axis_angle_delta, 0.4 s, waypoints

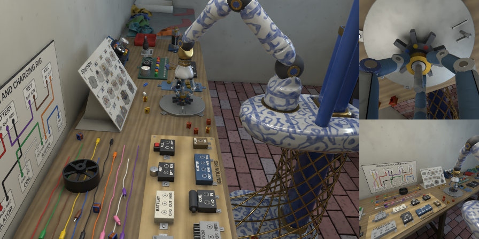R 469 -174 66, 0 1 -100, -86 -50 0, 33, tips 0 -24 146, 22 9 146, -20 16 146. Base. Camera 533 1188 743, -4 -86 -52, -100 1 5

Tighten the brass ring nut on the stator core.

position: 0.0 0.0 0.1; rotation: 0.01 -0.01 -1.00 3.6; gripper: 1.8; thumb: 0.0 2.2 -1.1; index: -3.2 -0.1 -1.5; middle: 2.1 -3.0 -1.9
base: 0.0 0.0 0.0
